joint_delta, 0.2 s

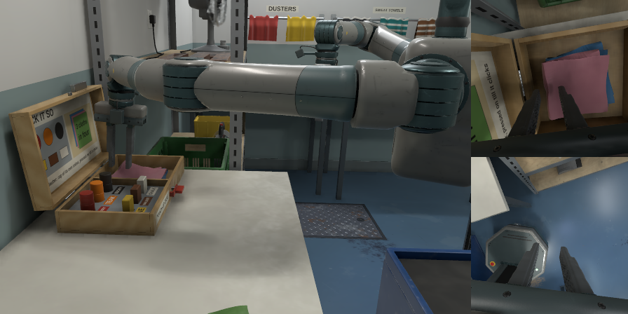R joints 110 57 -92 141 -72 91 -97, 389 -250 158, 0 0 -100, 0 -100 0, 40. L joints 91 19 -90 50 86 -87 -34, 818 221 61, 8 4 -100, -89 -44 -9, 36. Torso joints 601. Base. Camera 40 1006 426, 44 -84 -31, -88 -47 1

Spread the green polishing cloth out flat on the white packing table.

L505500503499501493498500
